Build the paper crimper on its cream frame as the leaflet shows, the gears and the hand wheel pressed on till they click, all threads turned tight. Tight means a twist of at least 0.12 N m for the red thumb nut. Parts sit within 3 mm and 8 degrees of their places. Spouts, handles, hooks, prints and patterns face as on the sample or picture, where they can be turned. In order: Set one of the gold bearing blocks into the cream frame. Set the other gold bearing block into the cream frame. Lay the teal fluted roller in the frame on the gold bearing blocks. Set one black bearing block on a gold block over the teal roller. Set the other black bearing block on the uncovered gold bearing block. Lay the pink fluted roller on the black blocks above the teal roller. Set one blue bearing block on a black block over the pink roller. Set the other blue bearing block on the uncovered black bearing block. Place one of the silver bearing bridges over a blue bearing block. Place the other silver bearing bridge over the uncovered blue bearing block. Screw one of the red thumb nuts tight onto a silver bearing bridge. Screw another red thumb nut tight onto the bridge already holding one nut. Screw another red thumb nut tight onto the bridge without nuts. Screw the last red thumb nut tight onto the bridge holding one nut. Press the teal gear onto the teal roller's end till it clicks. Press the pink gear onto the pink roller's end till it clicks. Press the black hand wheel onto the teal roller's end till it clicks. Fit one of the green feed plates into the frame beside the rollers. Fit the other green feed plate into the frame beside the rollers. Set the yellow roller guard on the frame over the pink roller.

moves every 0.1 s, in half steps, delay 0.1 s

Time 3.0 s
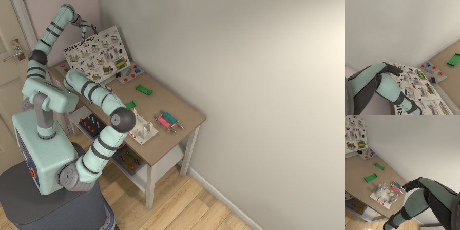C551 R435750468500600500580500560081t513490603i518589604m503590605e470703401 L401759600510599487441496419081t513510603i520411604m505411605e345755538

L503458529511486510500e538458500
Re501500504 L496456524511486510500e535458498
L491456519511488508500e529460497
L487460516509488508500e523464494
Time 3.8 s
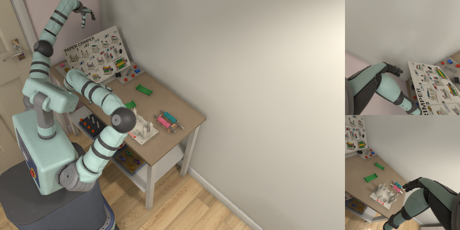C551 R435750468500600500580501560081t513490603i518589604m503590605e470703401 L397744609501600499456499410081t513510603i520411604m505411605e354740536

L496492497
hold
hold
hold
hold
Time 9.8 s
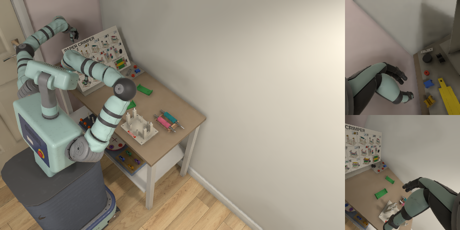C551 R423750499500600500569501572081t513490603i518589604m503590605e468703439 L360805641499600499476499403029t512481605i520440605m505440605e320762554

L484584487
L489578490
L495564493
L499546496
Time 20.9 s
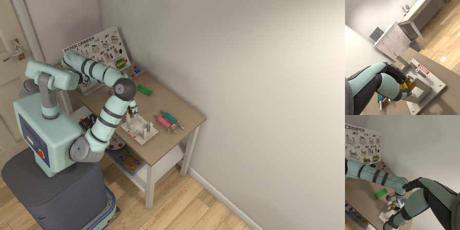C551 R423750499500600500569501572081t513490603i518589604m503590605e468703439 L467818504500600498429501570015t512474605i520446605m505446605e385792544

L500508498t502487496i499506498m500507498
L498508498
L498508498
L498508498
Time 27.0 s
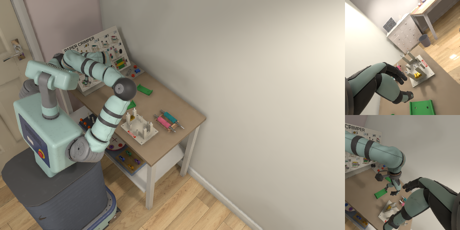C551 R424750499500600499569501572081t513490603i518589604m503590605e470703437 L447794521501600497414502552028t512481605i520441605m505440606e365777555

B500449500
B500447500
L496498499500498500500 B500451501
B500461501
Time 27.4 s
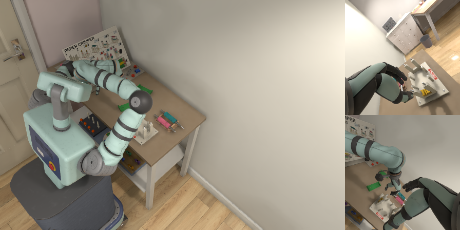C551 R442750482499600500569501572081t513490603i518589604m503590605e486703422 L464794504500600498414501551028t512481605i520441605m505440606e380776541

B500474500
hold
hold
hold
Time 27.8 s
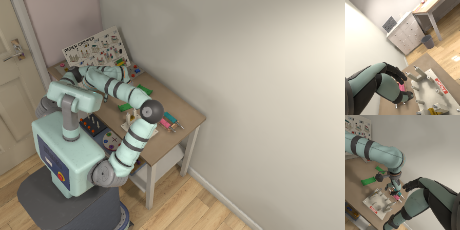C551 R450750474499600500569501572081t513490603i518589604m503590605e494703415 L472794496500600498414501551028t512481605i520441605m505440606e388777532

hold
hold
hold
hold
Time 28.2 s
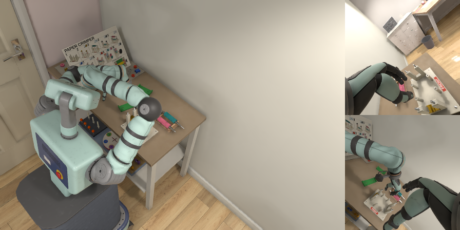C551 R449750475500600500569501572081t513490603i518589604m503590605e494703414 L471794497500600498414501551028t512481605i520441605m505440606e388777533

hold
hold
L490474512500496500500
L479452529500492500500
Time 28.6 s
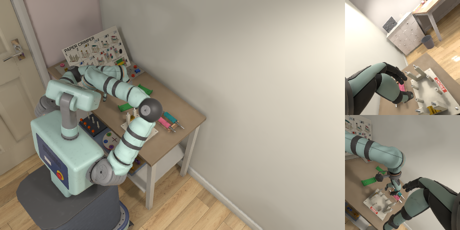C551 R449750475500600500569501572081t513490603i518589604m503590605e494703414 L471794497500600498414501551028t512481605i520441605m505440606e388777533

L466444547500488500500
L455444563500486500500
L445448572500486500500
L441454575500484500500
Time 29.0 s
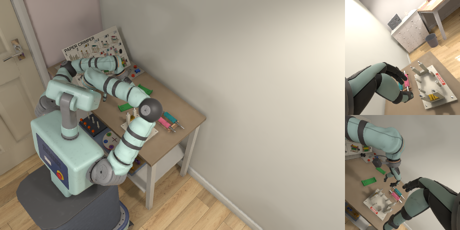C551 R449750475500600500569501572081t513490603i518589604m503590605e494703414 L463782510501600497409502542028t512481605i520441605m505440606e375767535

L440458577500482500500
L438464577502482500500
L436466576502482500500
L436468576500482498500e445486489
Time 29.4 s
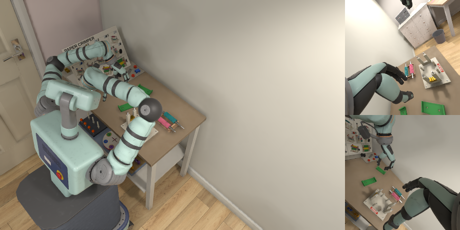C551 R449750475500600500569501572081t513490603i518589604m503590605e494703414 L449774528502600498404502529028t512481605i520441605m505440606e359761533

L436470576500480498500
L432474576502480500500
L431476574502480500500
L431476574500478500500
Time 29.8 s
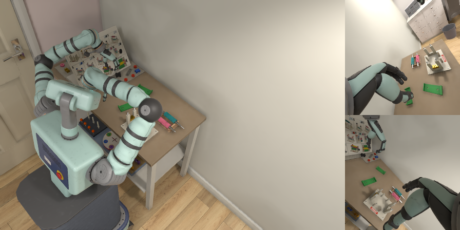C551 R449750475500600500569501572081t513490603i518589604m503590605e494703414 L434768546504600498401504515028t512481605i520441605m505440606e347757529

L431478574500478500500
L429480573502478500500
L427482571502478500500
L427484573502478502500
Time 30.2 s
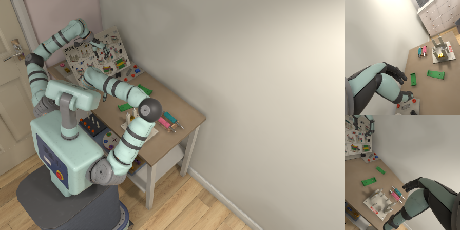C551 R449750475500600500569501572081t513490603i518589604m503590605e494703414 L418764563505600498400505498028t512481605i520441605m505440606e340752525

L425486571502478502500
L424488568502478502500
L422490568502476502500
L420494566502476502500
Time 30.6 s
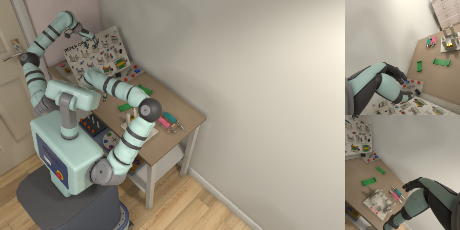C551 R449750475500600500569501572081t513490603i518589604m503590605e494703414 L403761577505600499402504483028t512481605i520441605m505440606e338751524

L418498563502478502500
L419502561502478502500
L417508557502478502500
L416516553501478504500
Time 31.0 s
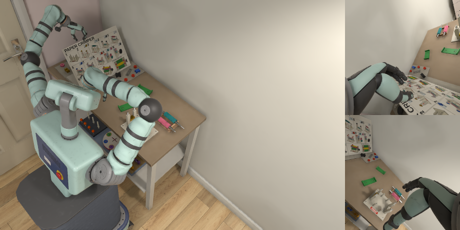C551 R449750475500600500569500572081t513490603i518589604m503590605e494703414 L382761594505600500407504464028t512481605i520441605m505440606e340750525

L415530547499478504500
L416542539499478504500
L426560528501480504500
L436576518501480504500
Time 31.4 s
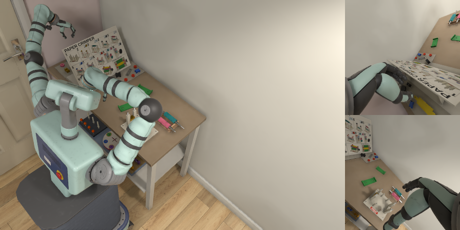C551 R449750475500600500569501572081t513490603i518589604m503590605e494703414 L363769604503600500414503450028t512481605i520441605m505440606e342752526

L446586507499480504500
L460592499499482504500
L472598495502484502500
L479602492500484502500
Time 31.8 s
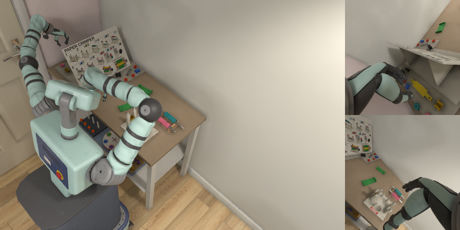C551 R449750475500600500569501572081t513490603i518589604m503590605e494703414 L353787606501600500421501439028t512481605i520441605m505440606e334757523

L485604491500484502500e470526483
L491604492500484500500e481528491
L493598493500488500500
L497588493500490500500
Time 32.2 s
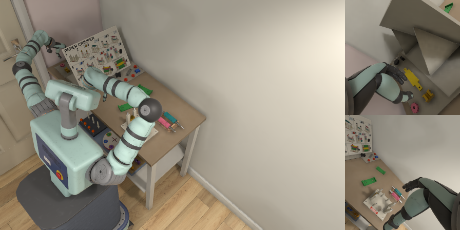C551 R449750475500600500569501572081t513490603i518589604m503590605e494703414 L349814606500600500430500429028t512481605i520441605m505440606e327765518

L499570496
L501552496
L501526494
L501504494
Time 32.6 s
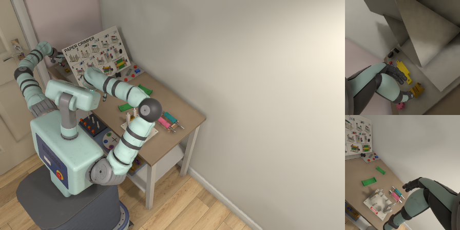C551 R449750475500600500569501572081t513490603i518589604m503590605e494703414 L349828605500600500432500427028t512481605i520441605m505440606e327771518

hold
hold
hold
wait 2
L501494496
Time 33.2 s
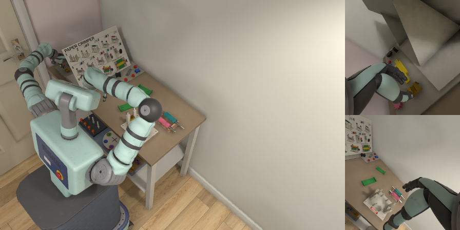C551 R449750475500600500569501572081t513490603i518589604m503590605e494703414 L349829605500600500432500427028t512481605i520441605m505440606e327772518

hold
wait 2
L501508496
L503520494
L503524494
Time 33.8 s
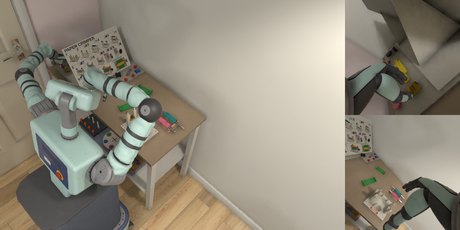C551 R449750475500600500569501572081t513490603i518589604m503590605e494703414 L349831605500600500432500427028t512481605i520441605m505440606e327773518

L501524496
L501520496
L501516494
L499508496
